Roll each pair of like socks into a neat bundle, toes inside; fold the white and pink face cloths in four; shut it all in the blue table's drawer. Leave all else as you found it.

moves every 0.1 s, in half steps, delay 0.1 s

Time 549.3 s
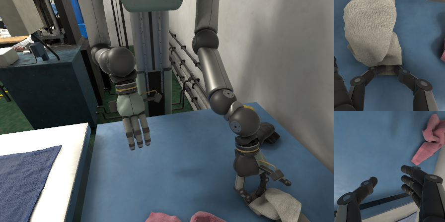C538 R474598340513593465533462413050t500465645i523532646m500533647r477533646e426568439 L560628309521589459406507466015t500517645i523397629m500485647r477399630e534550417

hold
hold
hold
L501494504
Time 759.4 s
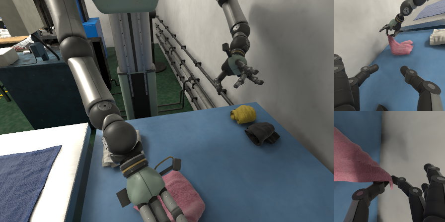C538 R498601274550550429522414454000t500491645i523578645m500508648r477578645e422547390 L551576380461531413432554549046t500533645i523401633m500470647r477402633e575522513

R459496485501508498500
R458496487501508498500
R458496487501510496500
R458496487501510496500
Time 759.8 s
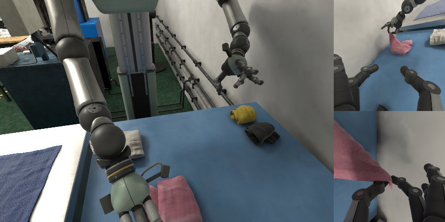C538 R490600271546550427517414452000t500491645i523578645m500508648r477578645e419548390 L551576380461531413432554549046t500533645i523401633m500470647r477402633e575522513

R458496487501508498500
R460496487502508499500
R457498490502508499500
R455502496502508501500
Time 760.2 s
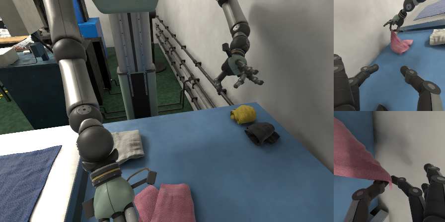C538 R481600267542550424513414450000t500491645i523578645m500508648r477578645e415549390 L551576380461531413432554549046t500533645i523401633m500470647r477402633e575522513

R457506499502508501500
R456504501502508501500
R456506501502508501500
R454506500502508501500
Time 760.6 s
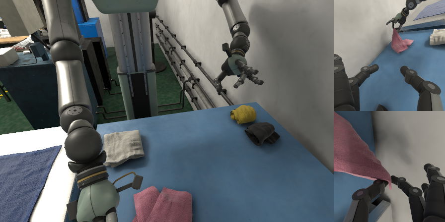C538 R472601267537552423510415448000t500491645i523578645m500508648r477578645e412552392 L551576380461531413432554549046t500533645i523401633m500470647r477402633e575522513

R456506501502506501500
R456506501502506501500
R455504504502508501500
R458506511502508501500
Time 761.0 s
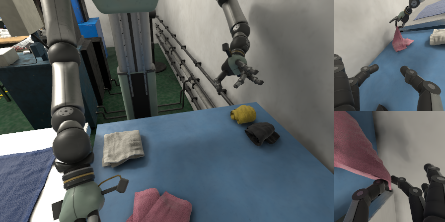C538 R463603266533553422508416446000t500491645i523578645m500508648r477578645e408554394 L551576380461531413432554549046t500533645i523401633m500470647r477402633e575522513

R459508514502506501500
R457506513502506501500
R455506513504506501500
R459506512504506501500
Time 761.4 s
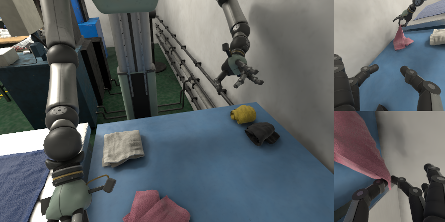C538 R454605269529555422506417444000t500491645i523578645m500508648r477578645e404556398 L551576380461530413432554549046t500533645i523401633m500470647r477402633e575522513

R475504508
hold
hold
hold
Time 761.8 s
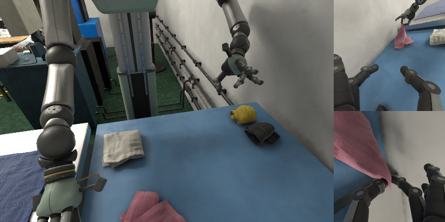C538 R450606270527556422505418443000t500491645i523578645m500508648r477578645e402557399 L551576380461531413432554549046t500533645i523401633m500470647r477402633e575522513

L480510482501502488500t500496500m500504500
L460520462504504478500t500495500m500505500
R498498501 L452522454504504476500t500495500
L452522456504502478500t500494499i500497497m500509498r500496496
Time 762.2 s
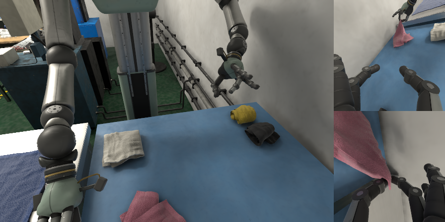C538 R450606270527556422505418443000t500491645i523578645m500508648r477578645e402557399 L545580373463537414440561552038t500529645i523401633m500474647r477402633e576527507

L452522456504502476500t500499500i500496496m500501500r500495496
L452522456504504476500t500499500i500498498
L454522456504504476500r500497498
L454522456504504476500m500499500r500497497
